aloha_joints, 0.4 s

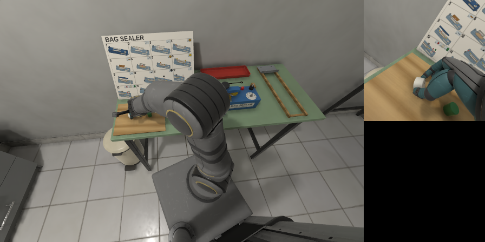R joints -37 11 -13 126 -65 8 107, 471 181 812, 8 32 -95, 97 -22 1, 13, tips 13 21 104, 13 54 105, 5 38 52. Torso joints 415. Base. Head -25 57. Camera 3 129 1374, 49 -23 -84, -42 -91 0
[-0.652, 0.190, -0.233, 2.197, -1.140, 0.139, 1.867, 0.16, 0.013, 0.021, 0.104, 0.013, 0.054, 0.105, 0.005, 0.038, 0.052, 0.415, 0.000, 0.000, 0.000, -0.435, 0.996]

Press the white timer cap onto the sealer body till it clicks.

[-0.616, 0.282, -0.048, 2.003, -0.892, 0.569, 1.494, 0.00, 0.014, 0.033, 0.101, 0.015, 0.043, 0.102, 0.005, 0.037, 0.053, 0.415, 0.000, 0.000, 0.000, -0.435, 0.996]
